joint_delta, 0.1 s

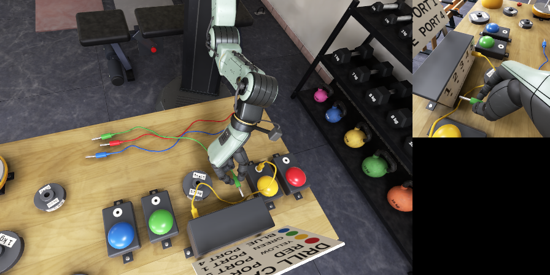R joints -15 37 81 -15 -93 88, 778 159 70, 25 46 -85, 40 -85 -34, 0, tips 21 43 149, 21 70 151, 8 53 78, -13 51 69. Torso joints 568. Base. Camera 1031 34 679, -52 4 -85, -12 99 12

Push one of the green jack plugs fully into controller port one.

R493522463491504527500t501506499i501494498m500500500r500500500 B500500500
